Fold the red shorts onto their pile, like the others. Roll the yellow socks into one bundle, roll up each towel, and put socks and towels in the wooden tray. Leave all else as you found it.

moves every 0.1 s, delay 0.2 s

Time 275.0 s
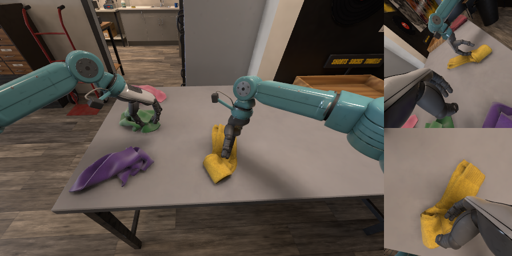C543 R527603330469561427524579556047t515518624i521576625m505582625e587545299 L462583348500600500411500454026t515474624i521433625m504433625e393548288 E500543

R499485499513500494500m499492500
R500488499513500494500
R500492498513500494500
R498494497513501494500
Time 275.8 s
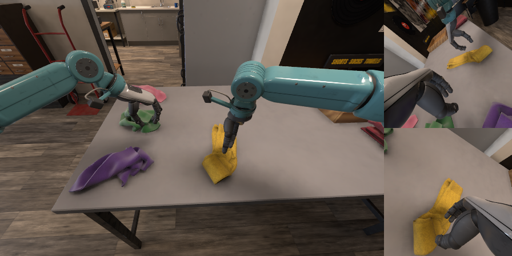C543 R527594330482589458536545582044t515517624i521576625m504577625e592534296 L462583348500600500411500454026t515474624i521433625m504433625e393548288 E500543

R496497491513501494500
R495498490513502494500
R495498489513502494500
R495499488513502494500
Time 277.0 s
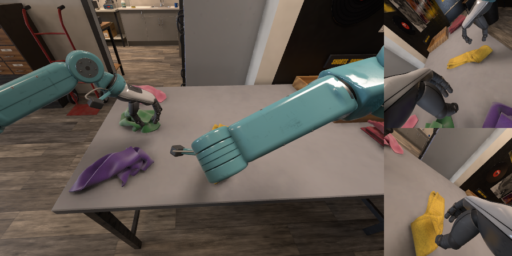C543 R522592318508599515547483587044t515517624i521576625m504577625e572523301 L463583348500600500411500454026t515474624i521433625m504433625e393548288 E500543

R500501500500500500500
R500500500
Rt500498500i500502500m500502500
R498500501501503499500
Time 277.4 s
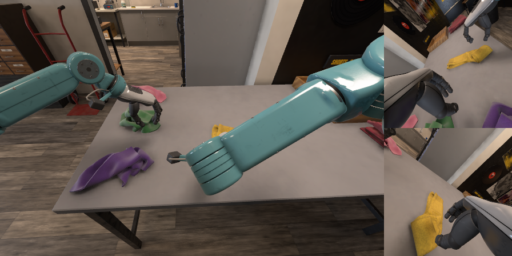C543 R521593317510598518547479586044t515517624i521576625m504577625e570523301 L463584348500600500411500454026t515474624i521433625m504433625e393548288 E500543

R495500500502506498500t500498500i500502500
R492501500503509497500e475498502
R490502500504511496500e467492500
R490502500504512496500e465493498
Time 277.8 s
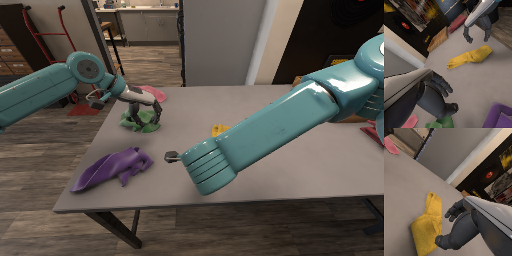C543 R521593318512597519551477583048t515516624i521578625m504578625e567524302 L462584348500600500411500454026t515474624i521433625m504433625e393548288 E500543

R490502500504513496500e470501499
R491504501505513496500e474512501
R492506502505512496500e475513500
R492507502504512496500e474507497
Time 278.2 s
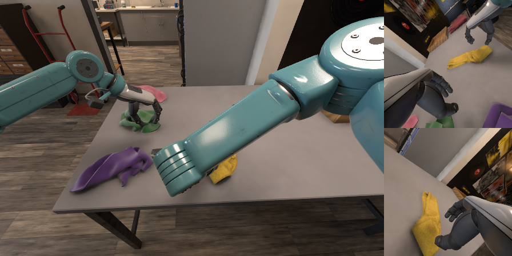C543 R516593318522595522565468569048t515515624i521578625m504579625e550523302 L462583348500600500411500454026t515474624i521433625m504433625e393548288 E500543

R492509501504512496500e472505495
R494515502504511497500e476510496
R496520504503508497500e482516498
R500522504e490518500
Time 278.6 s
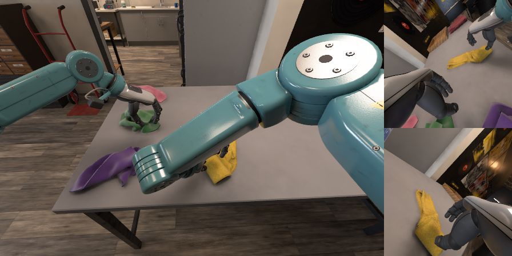C543 R513597318532592523574460554048t515515624i521578625m504579625e538527300 L462583348500600500411500454026t515474624i521433625m504433625e393548288 E500543

R503523503500501500500e501520503
R504519502e504518503
R503514502e503513502
R501507501
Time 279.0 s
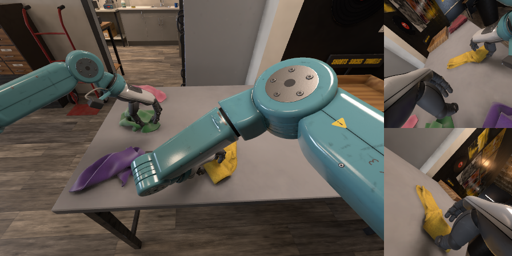C543 R513605320536591523576458549048t515515624i521578625m504579625e536533300 L463583348500600500411500454026t515474624i521433625m504433625e393548288 E500543

hold
hold
R501501500t500503500i500497500m500498500
Rt500509500i500492500m500492500
R501501501t500512500i500488500m500489500
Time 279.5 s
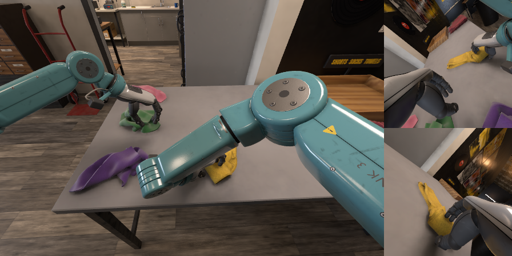C543 R514609320535591523576458549048t515515624i521578625m504579625e537537301 L462583348500600500411500454026t515474624i521433625m504433625e393548288 E500543

R502501501t500511500i500488500m500489500
R502501501t500510500i500488500m500489500
R501501501t500504499i500497499m500499500
R501502501t501517495i500489496m501495498
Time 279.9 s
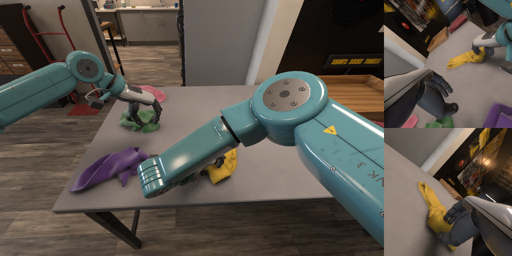C543 R515609321535591523576458549024t515527624i521566625m504567625e538537301 L462583348500600500411500454026t515474624i521433625m504433625e393548288 E500543

Rt503527489i499482493m501491496
R501501501t503528488i499481493m501489496
R502501501t503521490
hold
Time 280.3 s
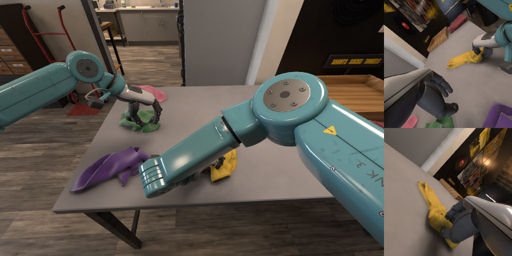C543 R515610321535591523576458549006t516539622i521558623m504561623e538537301 L462583348500600500411500454026t515474624i521433625m504433625e393548288 E500543

R501502500t503520491i499485494m500494498
Rt502518493i499486495m500494499
Rt502515494i499488496m500495499
Rt502514495
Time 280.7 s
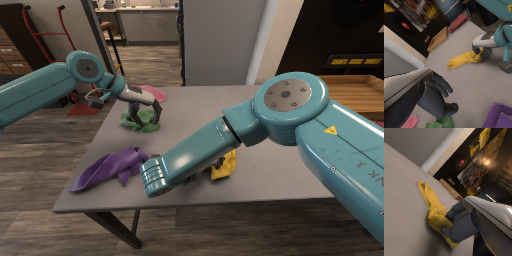C543 R516610321535591523576458549004t516539622i521558624m505559623e538538301 L462583348500600500411500454026t515474624i521433625m504433625e393548288 E500543

Rt501511496i500490497m500496499
Rt501509497i500492498m500497499
Rt501507498i500494498m500498500
Rt500506499i499495499
Rt500505499i499496499m500499500
Rt500504499i500497499
Rt500502499i500498499e503503501
R501498501499500502500t500501500
R502495501497499505500i500499500m499500500e516498504
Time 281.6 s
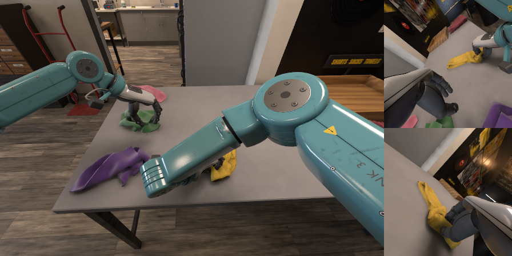C543 R516610321535591523576458549006t515537623i521557625m505558624e539538301 L463583348500600500411500454026t515474624i521433625m504433625e393548288 E500543

R503492502495498509500t500501500e527497506
R504490502493498511500e532496506
R504489503492497511500t500501500i500499500e529487503
R504489503491497512500t501500500e528480501
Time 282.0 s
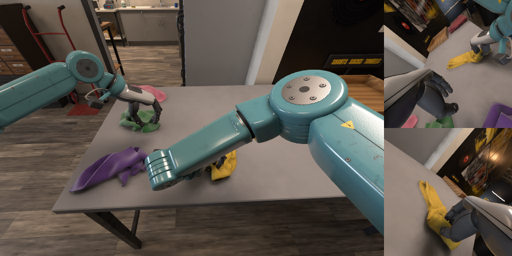C543 R516607321524596517579471553007t515536624i521557625m504559625e548537303 L462583348500600500411500454026t515474624i521433625m504433625e392548288 E500543

R503490503491497512500e529483500
R504492503491496511500e529489499
R504494503491496511500t500501500
R504495503491496511500
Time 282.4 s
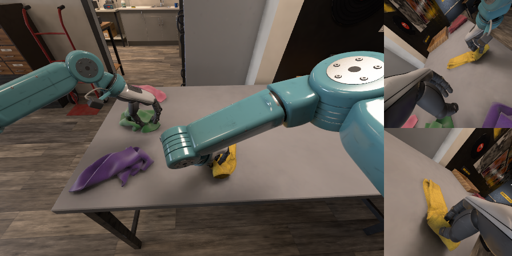C543 R517603322506600505579492560008t516535624i521557625m504559625e561530303 L462583348500600500411500454026t515474624i521433625m504433625e393548287 E500543

R504496505491495511500t499500500m500500501
R504496505491495511500
R503497505491495510500t500501500
R503497505491494510500
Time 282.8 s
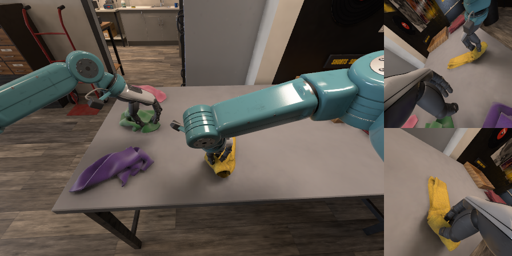C543 R518601323490599491575514565009t515534624i521557625m504559625e573530302 L462583348500600500411500454026t515474624i521433625m504433625e393548288 E500543

R504498506491494510500
R504499506491494510500
R504500506491494510500m500499500
R504500506490494509500
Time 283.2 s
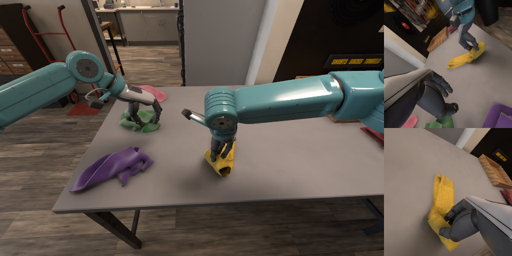C543 R519600325477594476565533568009t515534625i521557625m504559626e583532300 L462583348500600500411500454026t515474624i521433625m504433625e392548288 E500543

R504501507490494508500
R503502507490494508500
R503503507489494509500
R504504507489494508500
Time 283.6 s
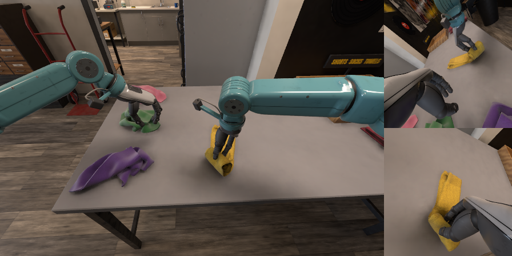C543 R520600328468586460553551567008t515534625i521557625m504558626e588536298 L462583348500600500411500454026t515474624i521433625m504433625e393548288 E500543

R504504508490493508500
R503505508490493507500
R503507508489493507500
R502507507489493507500
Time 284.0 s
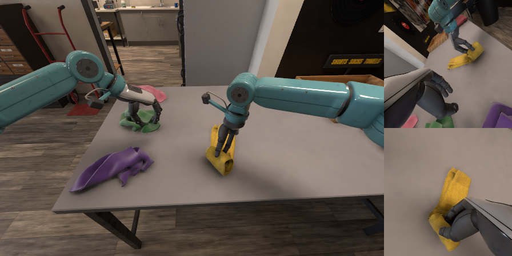C543 R522601330464575445541566563008t515534625i521557625m504558626e589539298 L462583348500600500411500454026t515474624i521433625m504433625e393548288 E500543

R502506506491494505500
R502505504494496503500
R501502502497498502500
R500501501
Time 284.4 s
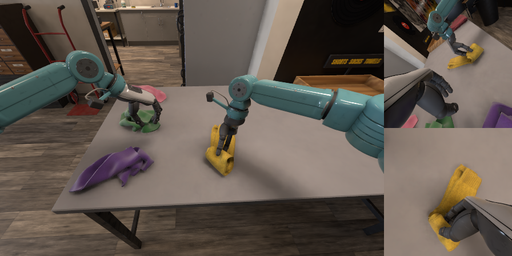C543 R523604332464563431530578556008t516534625i521557625m504558626e585545300 L462583348500600500411500454026t515474624i521433625m504433625e393548288 E500543

hold
hold
R501500503500498500500
R501501505500496500500
R501502508500495500500
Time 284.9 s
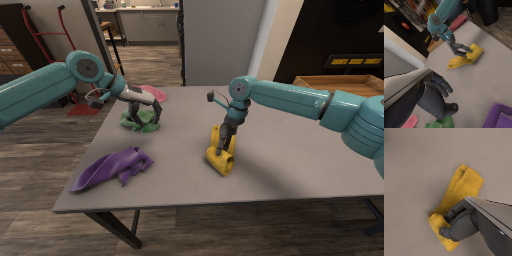C543 R523604332464561430528579555008t516534625i521557625m504558626e584546300 L463583348500600500411500454026t515474624i521433625m504433625e393548288 E500543

R502502510500493499500
R502501511500492499500
R502502510500493500500
R502502508500494500500
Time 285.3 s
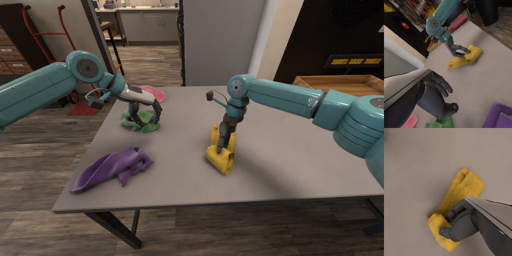C543 R524605336470561427524579557008t515534625i521557625m504558626e580546301 L462583348500600500411500454026t515474624i521433625m504433625e393548288 E500543

R502501506500495500500
hold
hold
hold
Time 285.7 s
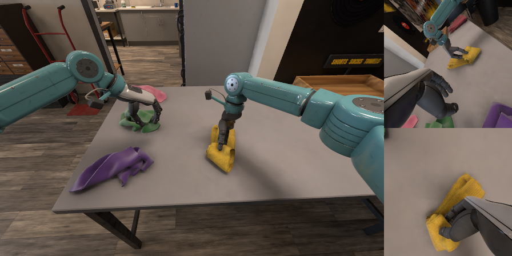C543 R525605339477561424518579558008t515534625i521557625m504558626e575547302 L462583348500600500411500454026t515474624i521433625m504433625e393548288 E500543

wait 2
R500499501t500499500i500503500m500503500
R500498501t500496500i500506500m500505500
R500498501t500495500i500506500m500505500
R500498501
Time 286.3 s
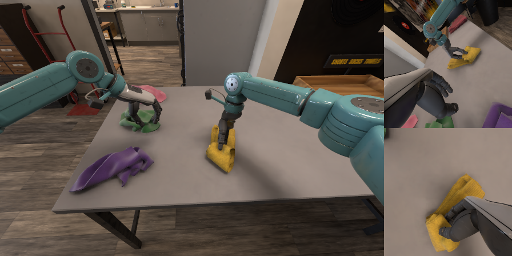C543 R525605339477561424518579558009t515534625i521558625m504558626e574547303 L462583348500600500411500454026t515474624i521433625m504433625e393548288 E500543

R500498502
R500498501
hold
R501499500
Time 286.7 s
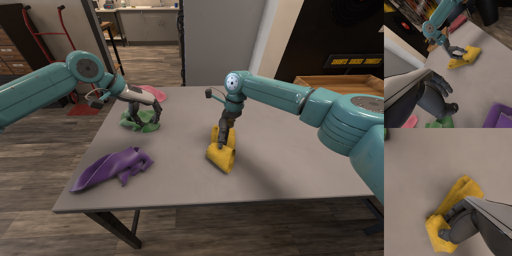C543 R525604340477561424518579558019t515530625i521564625m504563626e574546303 L462583348500600500411500454026t515474624i521433625m504433625e393548288 E500543

hold
hold
hold
hold
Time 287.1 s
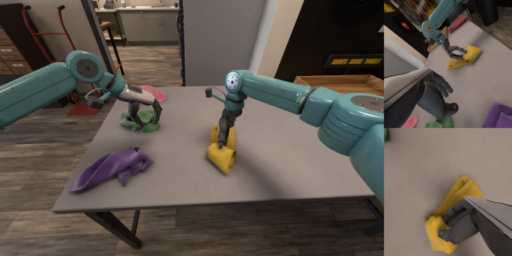C543 R525604340477561424518579559019t515529625i521564625m504563626e574546303 L462583348500600500411500454026t515474624i521433625m504433625e393548288 E500543

R501498504501500500500t500496500i500505500m501505500
R502494507502500500500t500492500i500509500m501509500
R503490511504500499500
R504487512506500498500
R503483509509500497500i500501500
R501481505512501496500
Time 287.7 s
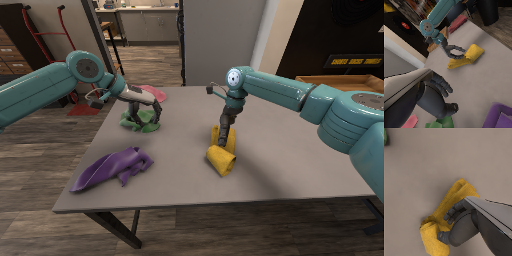C543 R526601343477564426519577561033t515523625i521571625m504571626e573545303 L462583348500600500411500454026t515474624i521433625m504433625e393548288 E500543

R500483501514501496500
R500486499514502496500e518482495
R500489499514502495500
R500492499514502495500
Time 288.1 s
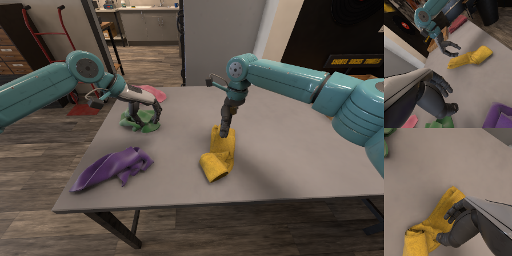C543 R527594346481578441524562575036t515522625i521572625m505572626e580537301 L462583348500600500411500454026t515474624i521433625m504433625e393548288 E500543

R499495498514502495500
R499497497514502495500
R499498495513502495500
R498499493513502495500
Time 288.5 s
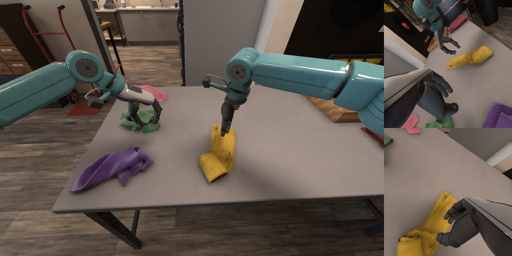C543 R527591346486590459530543585036t515522625i521572625m505572626e585532299 L462583348500600500411500454026t515474624i521433625m504433625e392548288 E500543

R497499492514502495500
R496499490514502495500
R495500488513503494500
R495500487513503494500
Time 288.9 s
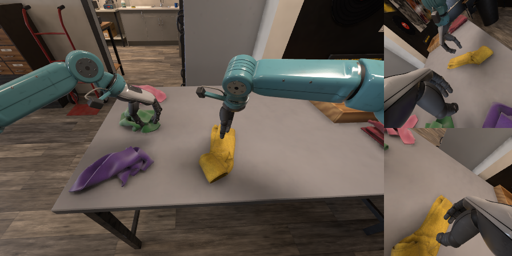C543 R526591344492598480535522591036t515522625i521572625m505572626e587529298 L462583348500600500411500454026t515474624i521433625m504433625e393548288 E500543

R494500485513503494500e490492502
R494500484513503494500e486492503
R493500483513504494500
R493501482512504494500
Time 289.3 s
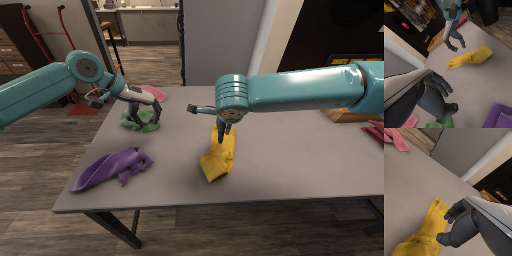C543 R524591339499600497540503592036t515522625i521572625m505572626e584527298 L462583348500600500411500454026t515474624i521433625m504433625e392548288 E500543

R494500485510503495500
R496500489507502496500
R498500494
hold
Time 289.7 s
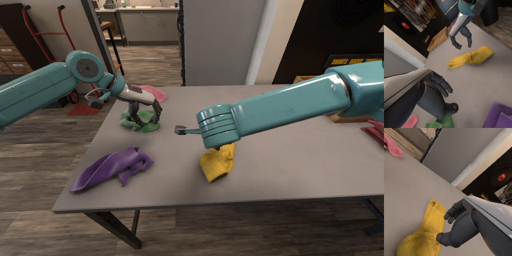C543 R522591332508598517544481588036t515522625i521572625m505572626e575526301 L463583348500600500411500454026t515474624i521433625m504433625e393548288 E500543

R500501500500500500500
hold
R500500500
Rt500498500i500502500m500502500
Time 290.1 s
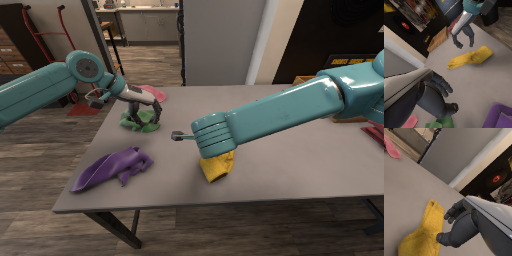C543 R522591331509598518545479587036t515522625i521572625m505572626e575526301 L462583348500600500411500454026t515474624i521433625m504433625e393548288 E500543

R499501499500502500500t500492500i500508500m500507500
R498502497499505501500t500487500i500513500m500513500
R496503496499507501500t500483500i500516500m500516500e486495501
R494503495499509501500t500482500i500517500m500517500e482491501
R494503494498510501500t500485500i500514500m500515500e484497502
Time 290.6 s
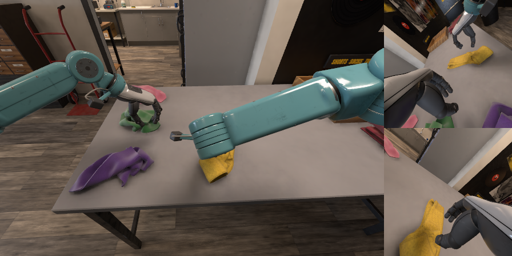C543 R521592331509598517549480585055t515512625i521582625m505582626e572525301 L462583348500600500411500454026t515474624i521433625m504433625e393548288 E500543

R495504494498511502500e486502502
R494504495499511502500e486504502
R494504494499510501500e486506502
R494505494498510501500
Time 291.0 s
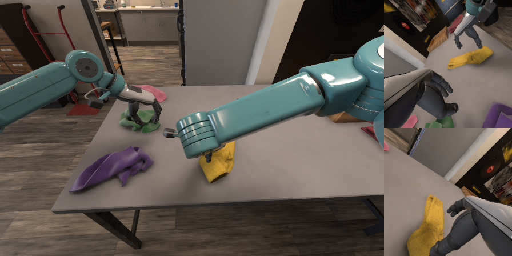C543 R518593328509599514562483577089t515495625i521599625m504599626e565525302 L462583348500600500411500454026t515474624i521433625m504433625e393548287 E500543

R494504494498510502500e487502501
R494504494498510502500e487497500
R494504495499510501500e485496499
R495504495499510501500e487497499
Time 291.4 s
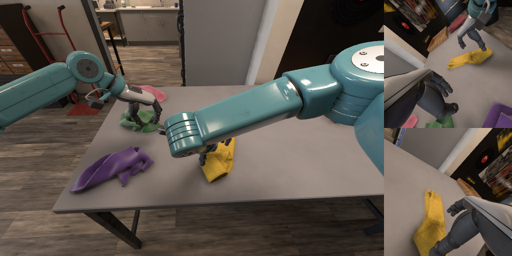C543 R516595325509599510573487567090t515495625i521599625m504600626e560526303 L462583348500600500411500454026t515474624i521433625m504433625e393548288 E500543

R495504494498510501500e487497499
R494504494498510502500e488498499
R494503495499510502500
R496503495499508501500
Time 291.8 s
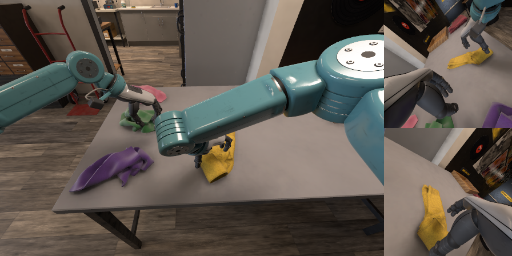C543 R513597323509599506583489555090t515495625i521599625m504600626e554525302 L463583348500600500411500454026t515474624i521433625m504433625e393548288 E500543

R497503496499506500500e493499499
Re496497499
R499500500500501500500
hold
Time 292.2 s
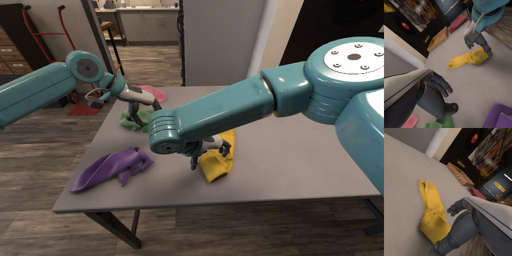C543 R512598321508600504589491545090t515495625i521599625m504600626e551526302 L462583348500600500411500454026t515474624i521433625m504433625e393548288 E500543

hold
R500503500
R500506500
R501510500
